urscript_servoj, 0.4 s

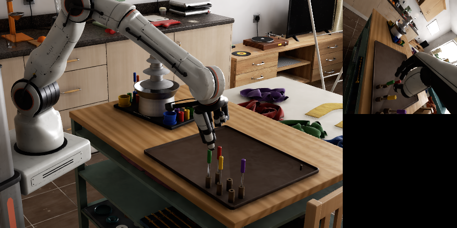R joints 79 27 96 19 87 -164, 312 -492 1046, 20 -13 -97, 80 59 9, 23, tips 20 45 177, 34 89 178, 9 89 178, -14 59 87, -30 57 78. Torso joints 595. Base. Camera -938 -1165 1703, 78 51 -37, 55 -84 0
servoj([1.3818, 0.4735, 1.6671, 0.3388, 1.5246, -2.8709])
rq_move(212)
set_thumb([0.020, 0.045, 0.177])
set_index([0.034, 0.089, 0.178])
set_middle([0.009, 0.089, 0.178])
set_ring([-0.014, 0.059, 0.087])
set_little([-0.030, 0.057, 0.078])
set_torso([0.595])
set_base([0.000, 0.000, 0.0000])

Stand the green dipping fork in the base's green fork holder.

servoj([1.3827, 0.4902, 1.6746, 0.3520, 1.5038, -2.8811])
rq_move(219)
set_thumb([0.021, 0.046, 0.177])
set_index([0.033, 0.087, 0.178])
set_middle([0.009, 0.087, 0.178])
set_ring([-0.014, 0.057, 0.093])
set_little([-0.030, 0.055, 0.085])
